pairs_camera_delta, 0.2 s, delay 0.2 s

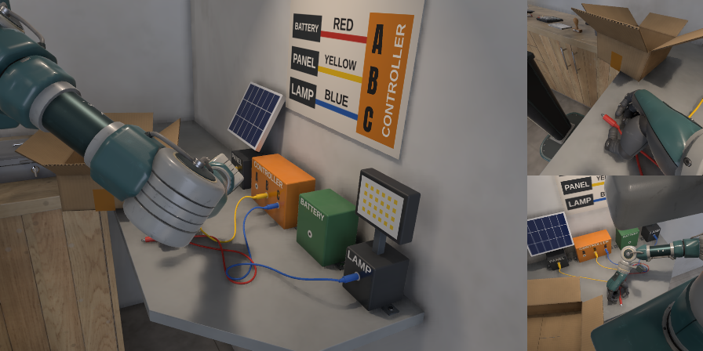R -236 139 933, -42 90 9, -54 -33 77, 12, tips 17 28 106, 18 67 108, 6 43 74, -10 40 66, -22 39 60. Base. Camera 1410, 3 -92 -38

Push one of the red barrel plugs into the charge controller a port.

position x=-3 y=+12 z=+3 grip=+1 thumb thumb_x=+1 thumb_y=+0 thumb_z=+0 index index_x=+0 index_y=+0 index_z=+0 middle middle_x=+0 middle_y=+0 middle_z=-1 ring ring_x=+0 ring_y=+0 ring_z=+0 little little_x=+0 little_y=+0 little_z=+0 | base forward=+0 left=+0 turn_left=+0.0
